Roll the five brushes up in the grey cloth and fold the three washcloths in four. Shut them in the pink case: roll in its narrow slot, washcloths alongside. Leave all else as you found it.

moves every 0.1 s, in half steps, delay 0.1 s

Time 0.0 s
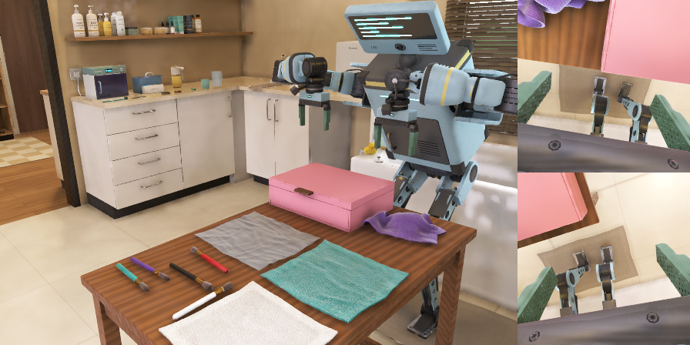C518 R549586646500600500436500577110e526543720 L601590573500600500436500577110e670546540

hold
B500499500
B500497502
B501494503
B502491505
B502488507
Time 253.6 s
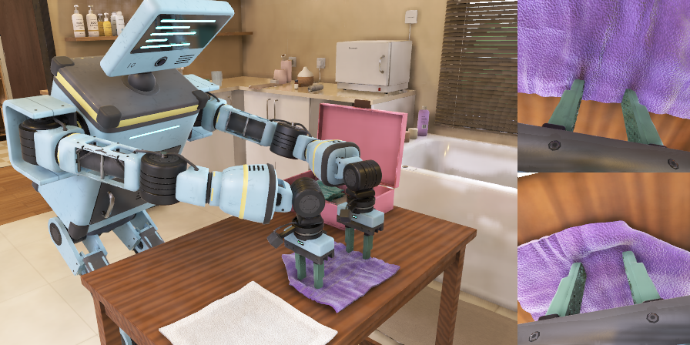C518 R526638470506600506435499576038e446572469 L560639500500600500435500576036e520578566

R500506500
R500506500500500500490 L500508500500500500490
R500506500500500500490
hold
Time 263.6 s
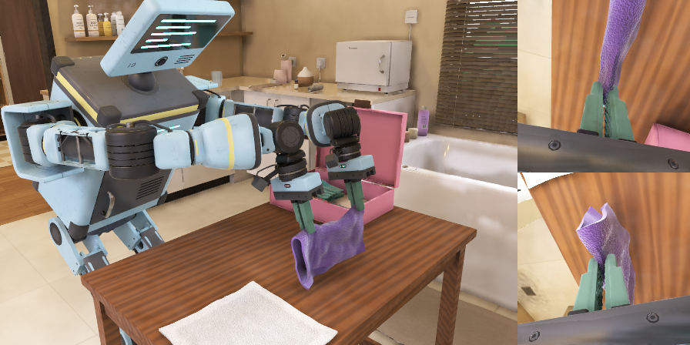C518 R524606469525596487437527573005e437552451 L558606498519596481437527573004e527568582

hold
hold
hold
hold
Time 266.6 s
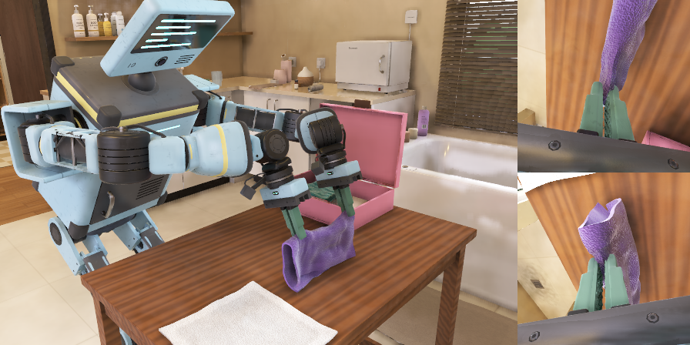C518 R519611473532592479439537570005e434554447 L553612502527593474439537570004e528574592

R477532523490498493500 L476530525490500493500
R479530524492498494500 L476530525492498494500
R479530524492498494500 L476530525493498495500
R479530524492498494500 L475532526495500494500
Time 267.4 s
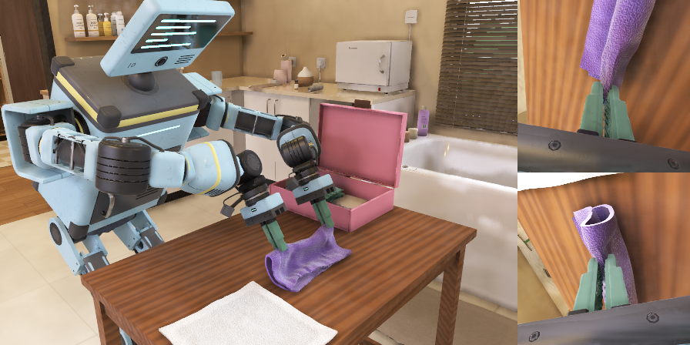C518 R509625483541586469441551563005e434559446 L543625513536586464442551563004e526582610

R479530524495500497500 L475532526495498497500
R476530525495498497500 L475530526495498497500
R476528525497498498500 L475528526
R479524524497500498500 L476524525497500498500
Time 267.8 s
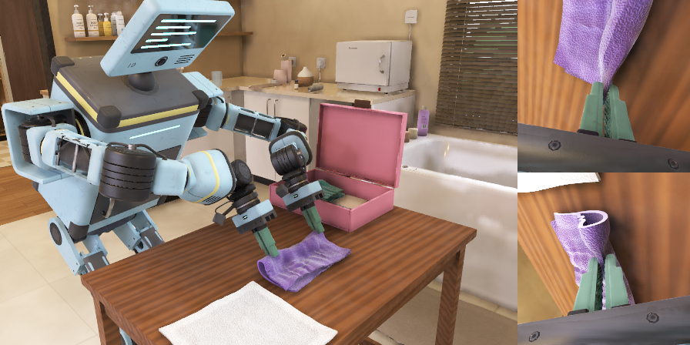C518 R505631488544583466442555560005e435563448 L537631519539583461443555561004e524585617

R481520521e508508510 L478520521
R483516517498500499500e505504506 L485514519
R488510511 L488510514
R493506507 L493506507
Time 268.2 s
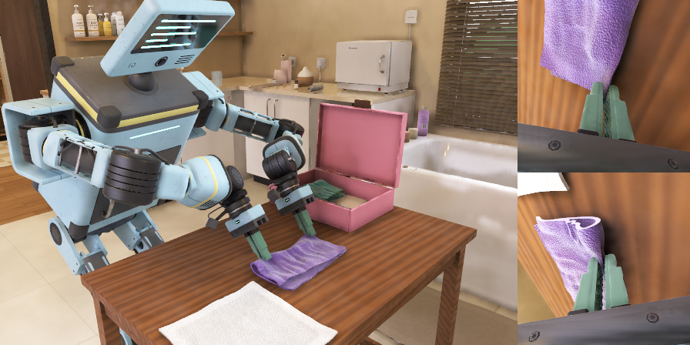C518 R500636492545582465443557559005e436565450 L533636523540582459443557560004e522587622

L497502501498498499500
L500502500
L500502500500500500500
hold
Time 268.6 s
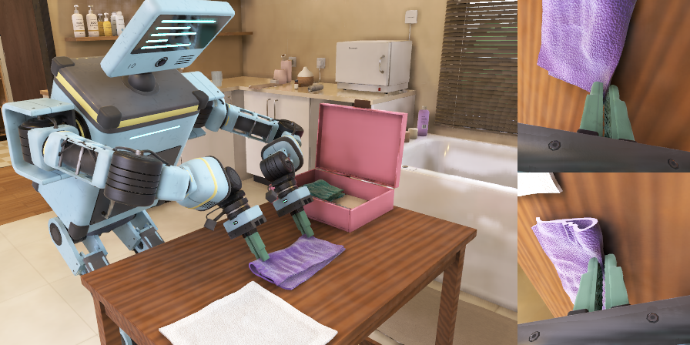C518 R499636493545582465443557559005e436566450 L532637524540582459443557559004e522588623

R500500500500498500511 L500498500500500500512
hold
R499498502 L499498502
hold
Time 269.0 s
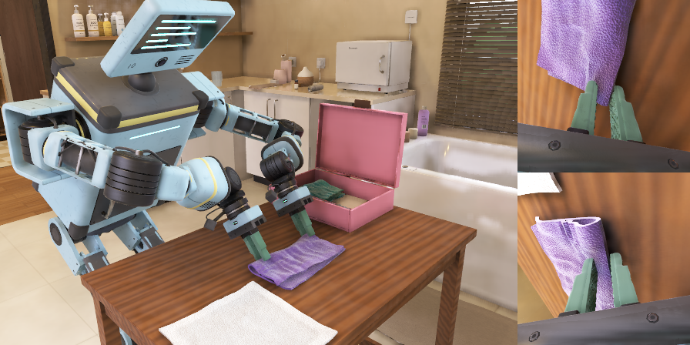C518 R499636493546582465443557559016e436565450 L532636524540582459443557559016e522588623

hold
hold
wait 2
R492484509503500502504 L492484509505500503505
R483468515509502508510 L486468517509500508513
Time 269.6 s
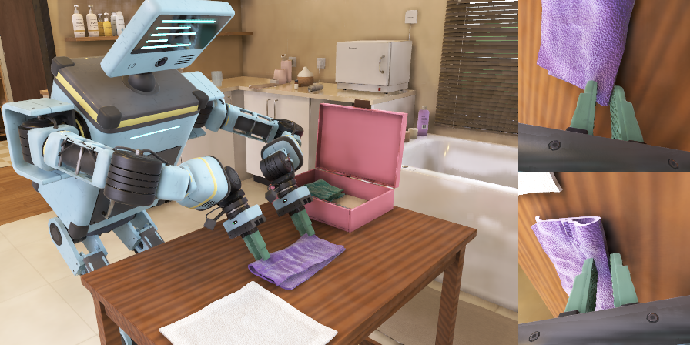C518 R499636494545582466442557559016e436565450 L531636525540582460443557559017e522588623

R484456509513502516500 L488456514514500515500
R487456498518502523500 L493456507520498521504
R492464490517502521500 L496460502517490521500
R496474488514502519500 L497466501511480520504
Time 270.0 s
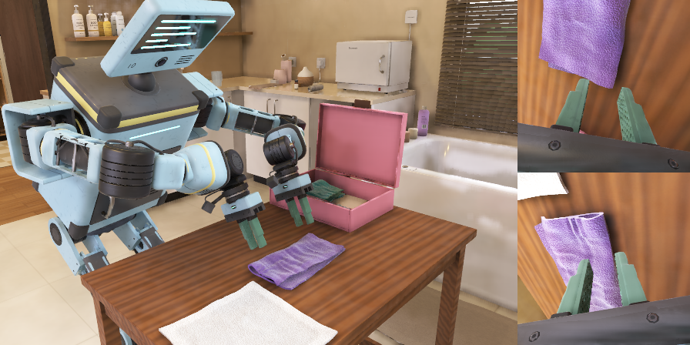C518 R496626494533591475436541566026e434560446 L529626527529591471434541563033e525582619

R500480483512502518500 L499472497507474517500
R503482478511500515504 L503476495507472517503e509488470
R508486474511500515500 L505480489506472516500e508486467
R510488471510502517505 L506482487506474516503
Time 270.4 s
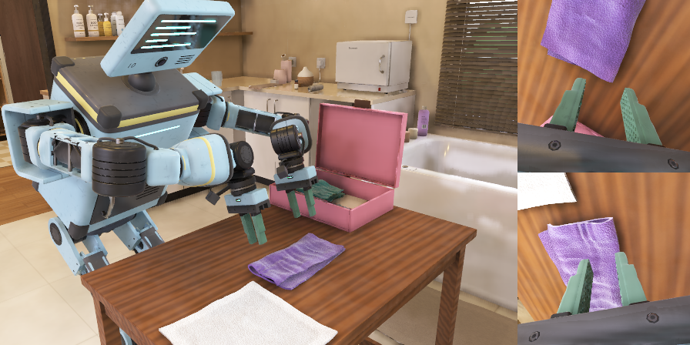C518 R496622491522596482433528569030e432559444 L529621527522595480420530552040e526580614

R513492470509502516500 L505488489506476516500
R512496472508502513500 L507492490505478513500
R510500478508500510500 L507496490505484511500
R510500482505500506500 L506498492503488507500
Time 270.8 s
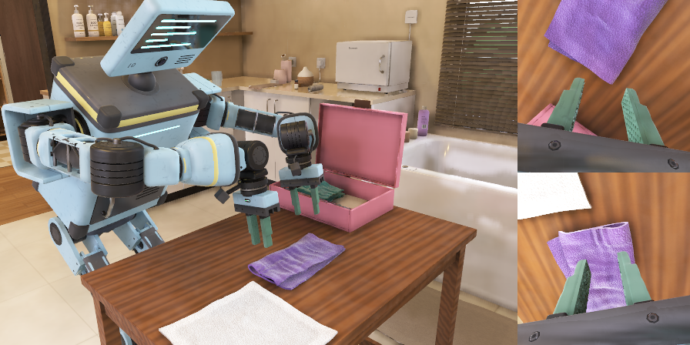C518 R499621485511599489431516571031e431558444 L530619524514598487409518538043e527579608

hold
R502500497
L500500500500500500500
hold
R501502498
R510506485502500504500
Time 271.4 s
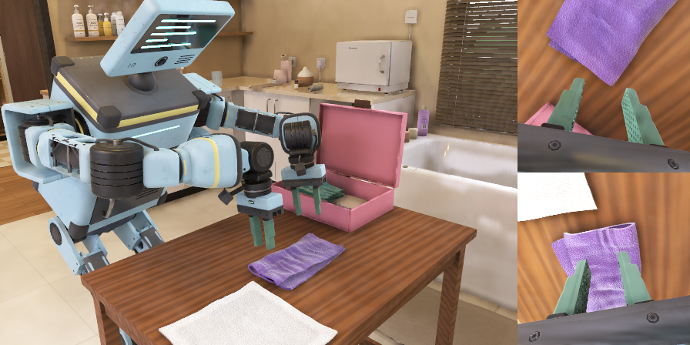C518 R500621483510599490431514571031e431559444 L531619523513599488408516535043e528579605

R522514472507500507500
R531528463510500510500
R533542460512500511500
R526552467512500511500
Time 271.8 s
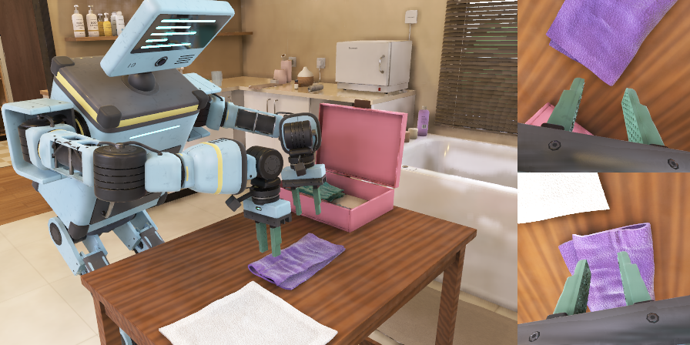C518 R504624478505600495431507572031e433562445 L531619523513598488408516535043e528579605

R519554476510500510500
R512548486505500506500
R506536495503500502500
R501518498502500501500
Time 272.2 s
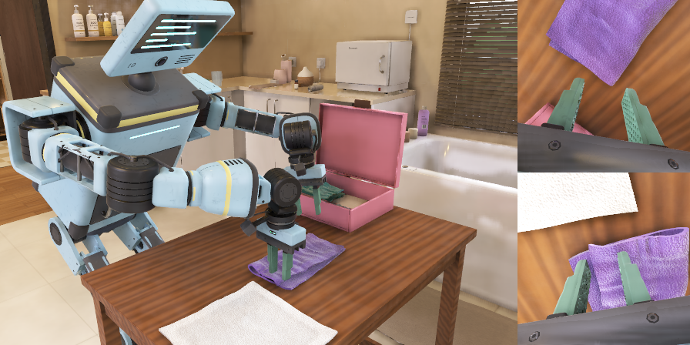C518 R509636472497600502430497572031e436570451 L531619523513599488408516535043e528579605

R500506500
hold
hold
hold
hold
